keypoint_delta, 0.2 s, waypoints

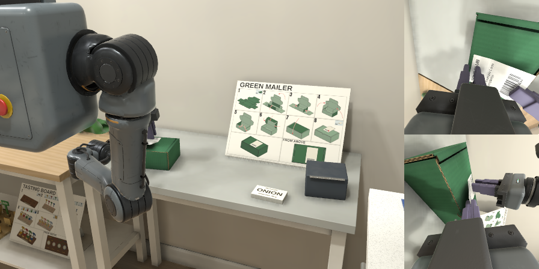R -244 524 1249, 44 24 86, 6 -97 24, 0. L -213 526 1346, 8 95 29, -24 31 -92, 14. Base. Camera 616, -1 37 93, 100 3 0

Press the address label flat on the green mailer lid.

R500500499499514496501485503 L500504499500500501500500501 B500500500
